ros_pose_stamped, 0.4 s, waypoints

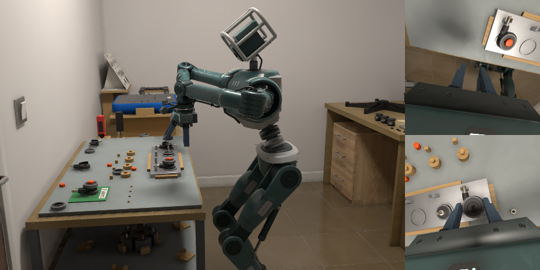R 428 -88 106, 49 0 -87, 0 -100 1, 48. L 360 310 172, -1 -1 -100, 0 -100 1, 31. Base. Camera 448 1873 585, -9 -97 -24, -99 10 -2
right_pose: {position: {x: 0.4277, y: -0.0883, z: 0.1060}, orientation: {x: 0.967, y: 0.002, z: 0.255, w: 0.002}}
right_gripper: {position: 0.0481}
left_pose: {position: {x: 0.3601, y: 0.3103, z: 0.1720}, orientation: {x: 1.000, y: 0.000, z: -0.007, w: 0.003}}
left_gripper: {position: 0.0308}
base: {forward: 0.0000, left: 0.0000, turn_left: 0.000}

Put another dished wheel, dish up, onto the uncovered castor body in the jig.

right_pose: {position: {x: 0.4277, y: -0.0872, z: 0.0919}, orientation: {x: 0.968, y: 0.006, z: 0.252, w: -0.001}}
right_gripper: {position: 0.0382}
left_pose: {position: {x: 0.3600, y: 0.3103, z: 0.1716}, orientation: {x: 1.000, y: -0.001, z: -0.002, w: 0.001}}
base: {forward: -0.0006, left: -0.0002, turn_left: 0.000}
